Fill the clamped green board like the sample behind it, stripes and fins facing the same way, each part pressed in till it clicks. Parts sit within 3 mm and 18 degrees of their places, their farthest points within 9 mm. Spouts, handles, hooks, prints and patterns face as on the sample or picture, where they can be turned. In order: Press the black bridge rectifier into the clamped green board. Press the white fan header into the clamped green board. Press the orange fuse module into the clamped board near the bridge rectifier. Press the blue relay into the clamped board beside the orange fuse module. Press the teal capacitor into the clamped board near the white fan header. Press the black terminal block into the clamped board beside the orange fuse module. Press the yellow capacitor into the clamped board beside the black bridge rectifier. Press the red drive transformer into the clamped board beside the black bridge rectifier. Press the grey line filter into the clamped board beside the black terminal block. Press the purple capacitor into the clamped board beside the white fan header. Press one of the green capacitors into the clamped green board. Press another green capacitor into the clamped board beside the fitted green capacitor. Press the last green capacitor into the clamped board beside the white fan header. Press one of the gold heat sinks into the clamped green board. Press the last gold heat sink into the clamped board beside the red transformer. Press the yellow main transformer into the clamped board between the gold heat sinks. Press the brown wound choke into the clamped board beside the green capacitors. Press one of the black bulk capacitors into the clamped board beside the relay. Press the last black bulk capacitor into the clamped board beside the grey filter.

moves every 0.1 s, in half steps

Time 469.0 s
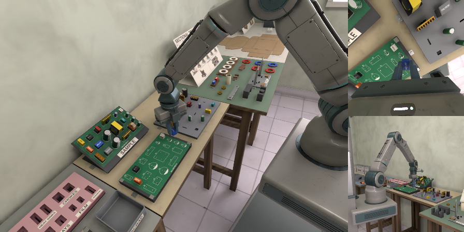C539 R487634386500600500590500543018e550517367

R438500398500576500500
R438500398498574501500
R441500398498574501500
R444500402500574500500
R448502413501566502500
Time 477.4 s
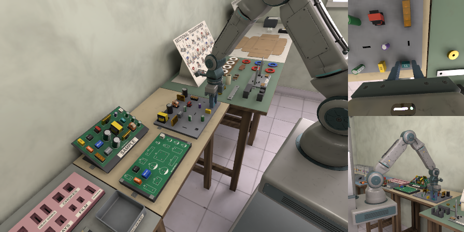C539 R538646446500600500551500586031e573518404

hold
R500500500500500500500
hold
R500498500
R500488500
R499474498
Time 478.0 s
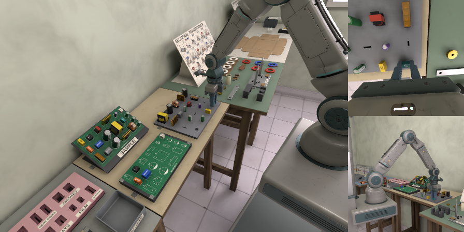C539 R537645446500600500551500586020e574517404

R494454492498504501500
R486440483498510501500
R470450465500524500500
R452474446500538500500
R437492428500550500500
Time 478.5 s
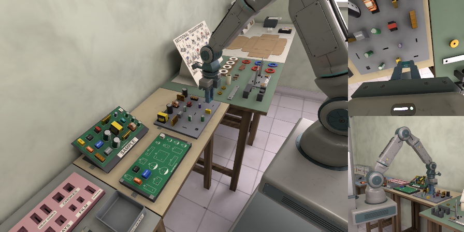C539 R531634439499600500565501576020e574511395

R425498417500558500500
R420500410500564500500
R417502407500564500500
R419500406500564500500
R417500407500564500500
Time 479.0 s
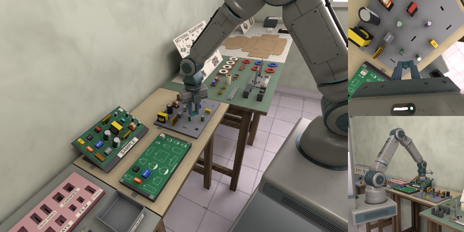C539 R509633413500600500597500525020e561512379

R417500407498566501500
R419500409498566501500
R420498410500564500500
R423500411500562500500
R430504420501556502500
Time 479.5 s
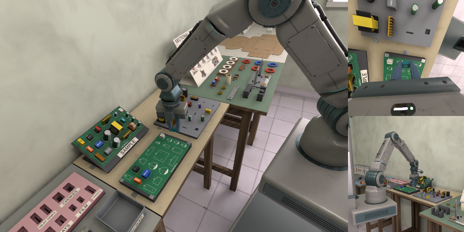C539 R488634389500600500595500468020e550517362

R443508436500546503500
R462518459498530501500
R480524478498518501500
R492522491500508500500
R497514497
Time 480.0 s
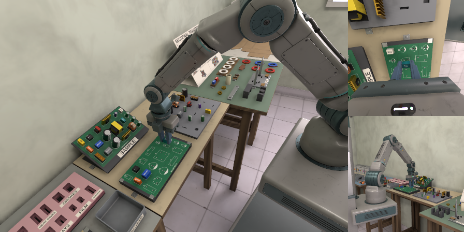C539 R481638381500600500586500449020e543522355

R500510500
hold
hold
hold
hold
R501506502
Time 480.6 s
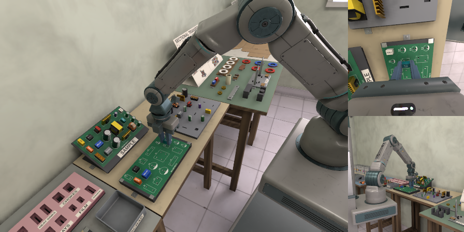C539 R481639381500600500586500449020e543523355

R501512502
R501514502
R500512500
R500514500
R500516500
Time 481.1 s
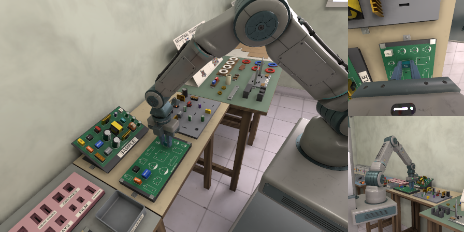C539 R481643381500600500586500449020e541524356

R501520502
R501524502
R500528500
R500530500
hold
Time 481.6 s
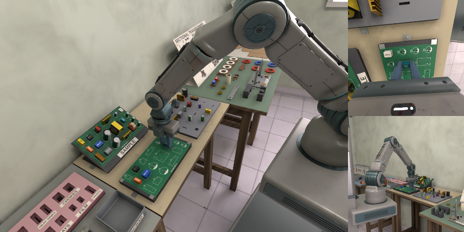C539 R481644381500600500586500449021e540526356

R500532500
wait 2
R500518500
R500508500
R500502500
R500496500
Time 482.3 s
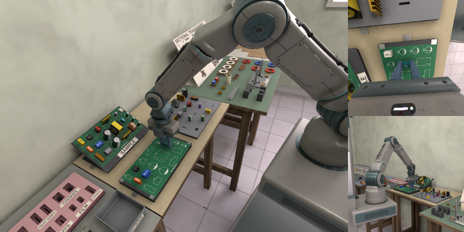C539 R481644381500600500586500449020e541525356

hold
hold
R500496500500500500510
R500496500500500500506
hold
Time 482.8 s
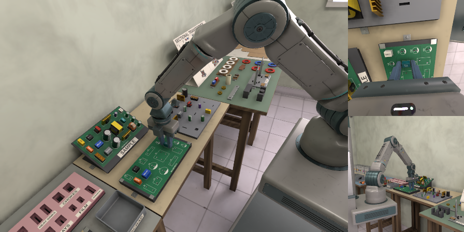C539 R481643381500600500586500449026e541525355

hold
R501494502
R501482502
R503468503
R504454505
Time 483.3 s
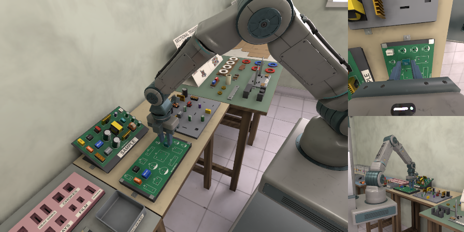C539 R481640381500600500586500449026e542523355

R509456521503500497500
R521474545505500496500
R532492575508500494523
R545498600511500494500
R550500613512500493500
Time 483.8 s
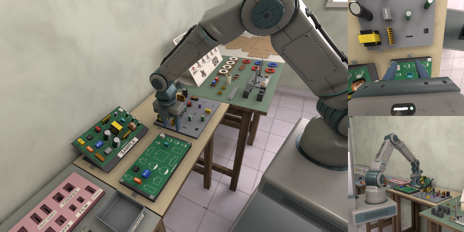C539 R489633399504600507586500449049e546520359

R554500621514500492500
R554500624515500490500
R554500624514500492500
R554500624514500492500
R555500623514500492500
